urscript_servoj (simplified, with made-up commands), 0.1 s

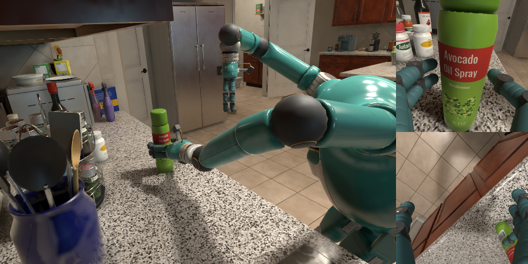R joints 140 52 -79 94 122 -98 -15, 438 -43 206, 0 0 -100, 0 100 0, 126, tips 0 -75 146, 12 74 147, -12 74 147. L joints -54 146 58 98 -65 -27 -95, 658 123 104, 75 -65 -13, -66 -76 1, 67, tips 0 44 145, 12 -41 147, -12 -40 147. Torso joints 412. Camera 363 871 442, 21 -91 -36, -98 -20 -6
right: servoj([2.4497, 0.9025, -1.3873, 1.6345, 2.1219, -1.7136, -0.2622])
right: rq_move(0)
right: set_thumb([0.000, -0.075, 0.146])
right: set_index([0.012, 0.074, 0.147])
right: set_middle([-0.012, 0.074, 0.147])
left: servoj([-0.9503, 2.5512, 1.0066, 1.7095, -1.1363, -0.4738, -1.6610])
left: rq_move(120)
left: set_thumb([0.000, 0.044, 0.145])
left: set_index([0.012, -0.041, 0.147])
left: set_middle([-0.012, -0.040, 0.147])
set_torso([0.412])

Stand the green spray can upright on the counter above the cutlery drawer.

left: servoj([-0.9455, 2.5340, 1.0013, 1.7296, -1.1363, -0.4762, -1.6688])
left: rq_move(41)
left: set_thumb([0.000, 0.063, 0.145])
left: set_index([0.012, -0.062, 0.147])
left: set_middle([-0.012, -0.062, 0.147])
